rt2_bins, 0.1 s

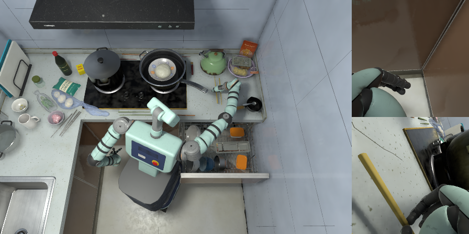R 699 -195 831, 26 17 -95, -43 90 5, 0, tips 15 30 90, 16 46 92, 6 37 57. L 34 389 436, 79 8 -61, 48 -70 53, 81, tips 13 10 103, 18 -89 104, 3 -89 105. Base. Camera -290 -319 2390, 38 18 -91, 43 -90 0

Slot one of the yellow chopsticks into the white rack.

0 119 121 140 128 128 128 255 128 128 128 128 128 128 128 128 128 128 128 128 128 128 128 0 128 128 128 128 128 128 128 128 128 128 128 128
